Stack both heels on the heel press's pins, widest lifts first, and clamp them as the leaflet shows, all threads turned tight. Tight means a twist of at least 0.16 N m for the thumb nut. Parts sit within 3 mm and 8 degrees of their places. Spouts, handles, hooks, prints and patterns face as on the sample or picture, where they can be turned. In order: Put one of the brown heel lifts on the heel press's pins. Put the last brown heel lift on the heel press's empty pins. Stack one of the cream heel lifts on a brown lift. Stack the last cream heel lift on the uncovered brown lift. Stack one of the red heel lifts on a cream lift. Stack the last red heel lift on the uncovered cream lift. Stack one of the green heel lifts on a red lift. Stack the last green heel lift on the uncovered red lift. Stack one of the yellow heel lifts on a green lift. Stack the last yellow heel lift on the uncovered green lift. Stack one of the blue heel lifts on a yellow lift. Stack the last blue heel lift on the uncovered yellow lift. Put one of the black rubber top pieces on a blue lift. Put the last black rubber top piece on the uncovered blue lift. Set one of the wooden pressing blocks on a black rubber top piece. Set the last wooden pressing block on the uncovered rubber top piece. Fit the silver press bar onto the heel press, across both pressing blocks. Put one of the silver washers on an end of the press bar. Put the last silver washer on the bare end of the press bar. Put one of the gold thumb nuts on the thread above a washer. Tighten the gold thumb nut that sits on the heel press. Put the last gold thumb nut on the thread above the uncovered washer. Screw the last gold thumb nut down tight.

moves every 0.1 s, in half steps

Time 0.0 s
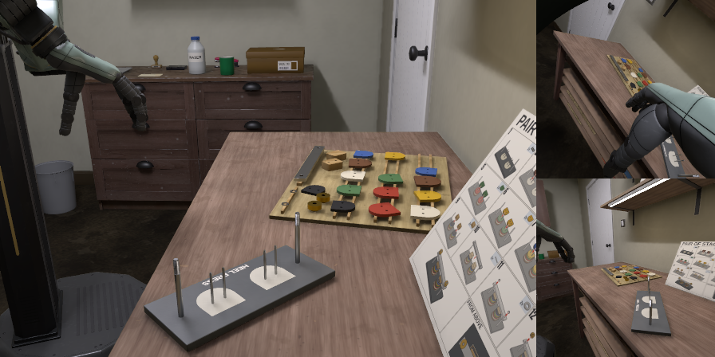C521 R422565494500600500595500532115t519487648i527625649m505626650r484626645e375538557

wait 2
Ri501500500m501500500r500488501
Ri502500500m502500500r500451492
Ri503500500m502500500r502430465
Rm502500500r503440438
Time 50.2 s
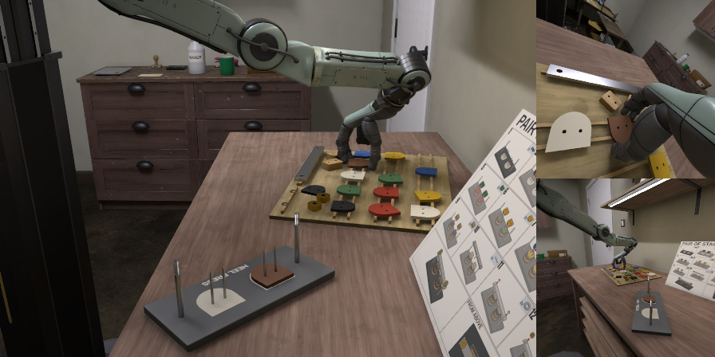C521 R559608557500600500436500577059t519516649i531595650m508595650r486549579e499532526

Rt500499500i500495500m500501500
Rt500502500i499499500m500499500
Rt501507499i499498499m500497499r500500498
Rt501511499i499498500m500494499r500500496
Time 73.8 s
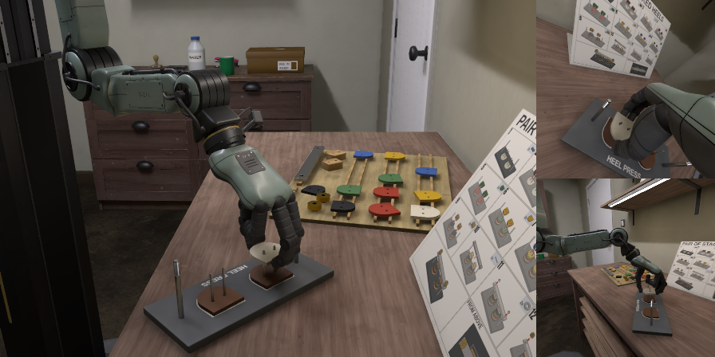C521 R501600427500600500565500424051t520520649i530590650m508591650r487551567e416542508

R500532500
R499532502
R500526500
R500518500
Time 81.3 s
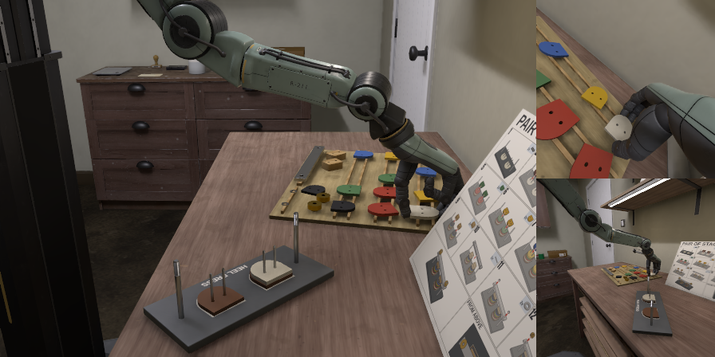C521 R578607479500600500600500500051t519520649i531590650m508588650r487550571e470522497

R500474503
R499468507500496500500
R495466512500490500500r500501498
R492472522500482500500
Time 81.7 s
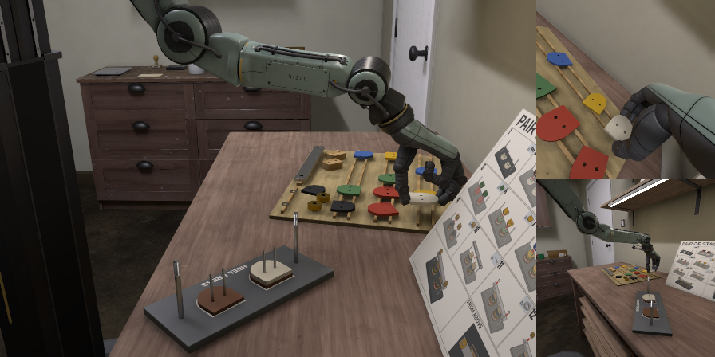C521 R577600482500600500600500505051t519520649i531590650m508588650r487550568e467524498

R489476530500474500500
R486478538500468500500
R484482542502464501500
R485486545502464501500
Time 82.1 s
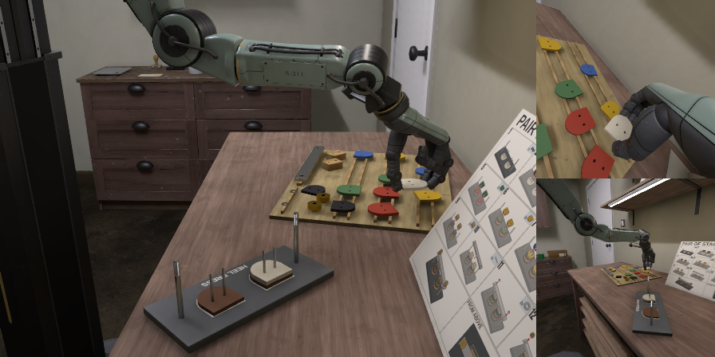C521 R574596490500600500595500530051t519520649i531590650m508588649r487551567e464526499

R485486545500464500500
R483488546502462501500
R485488548502462501500
R486488546502462501500
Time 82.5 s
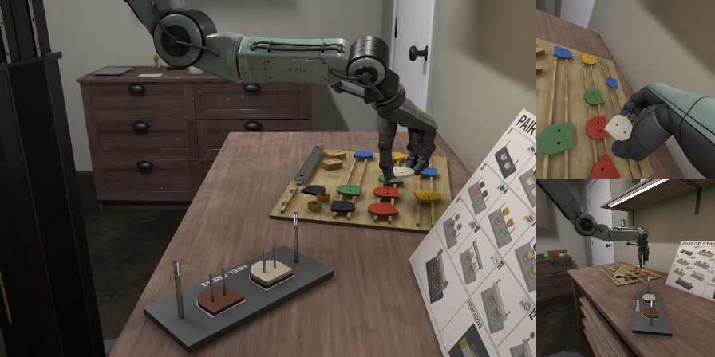C521 R570593501500600500583500556051t519520649i531590650m508588650r487551567e465526500

R485490545502462501500
R483492544500464500500
R483494546500464500500
R483492546502462501500
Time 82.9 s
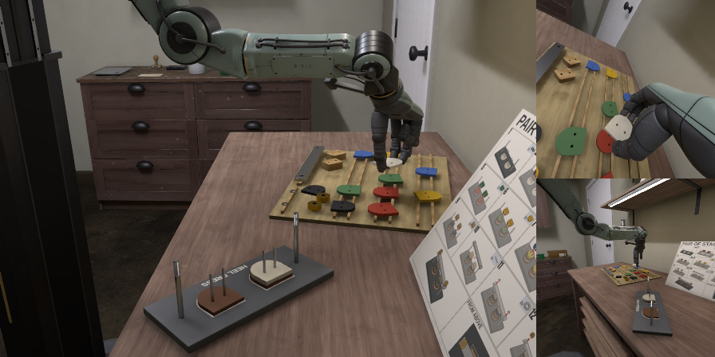C521 R566591511501600499563500577051t519520649i531590650m508588650r487551567e467525502

R485492545502462501500
R485494545502464501500
R485494545502464501500
R483496544502464501500
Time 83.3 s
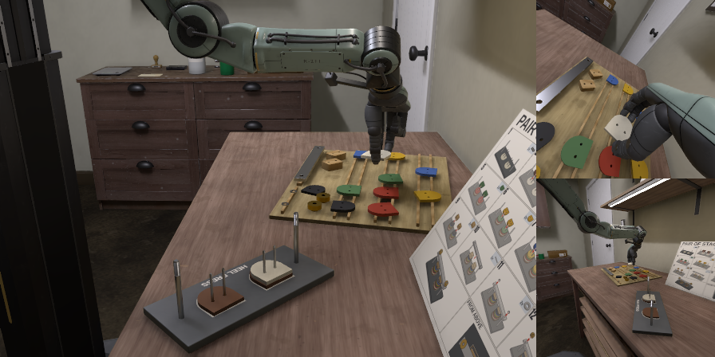C521 R563590521501600500538500592051t519520649i531590650m508588649r487551567e471522504

R485496545500464500500
R483496546499462502500
R483498546499462502500
R486500543502464501500
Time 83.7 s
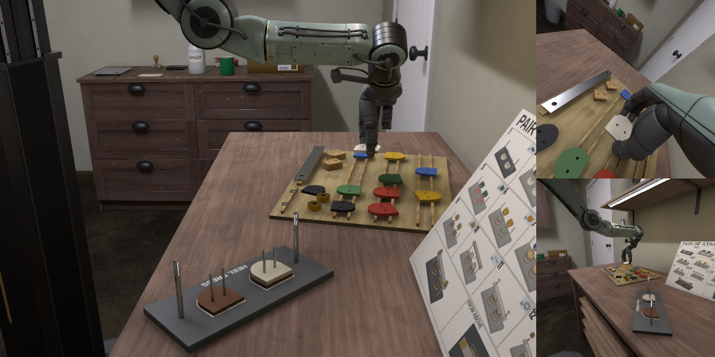C521 R559590531500600499510501599051t519520649i531590650m508588650r487551567e476519508

R484502542502466501500
R488502535500472500500
R489506528500478500500
R492506522502482501500
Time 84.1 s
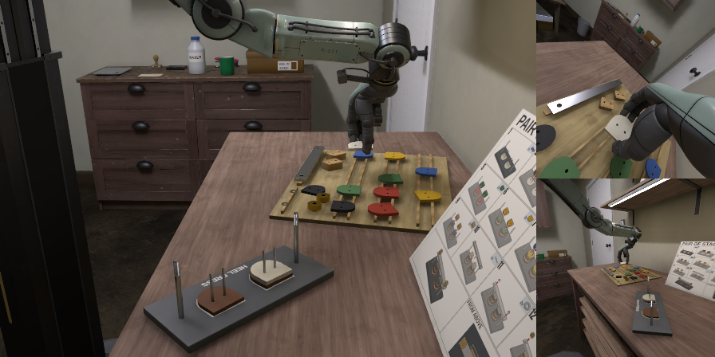C521 R556591539500600500489500599051t519520649i531590650m508588649r487551567e480515511

R493508517502486501500
R497510513500490500500
R496510507500492500500
R496510505
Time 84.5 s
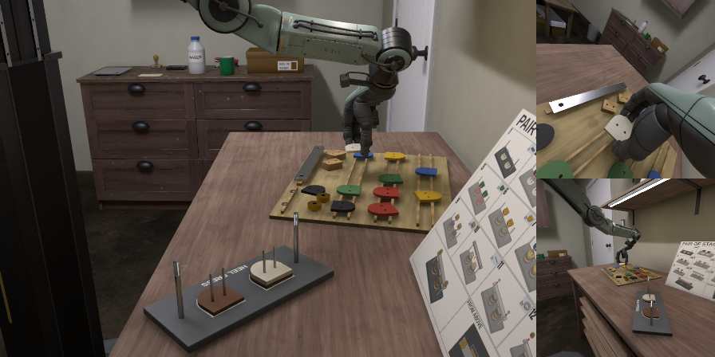C521 R555593541500600500482500598051t519520649i531590650m508588649r487551567e483512513

R499510504500498500500
hold
hold
hold
hold
